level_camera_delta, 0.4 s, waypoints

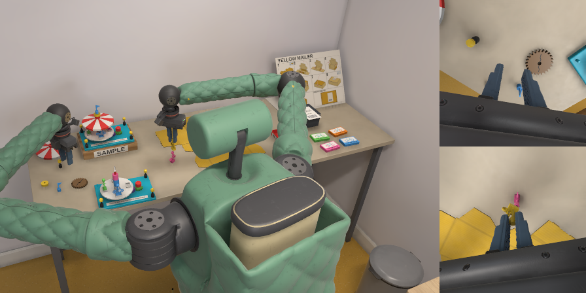R -137 1027 1486, 5 100 0, -96 5 28, 11. L -551 1064 1357, 1 100 0, 81 -1 -58, 31. Camera 1155, 4 58 82, 100 -6 0

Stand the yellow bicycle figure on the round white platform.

R445495453498559496489 L448514555501500501500
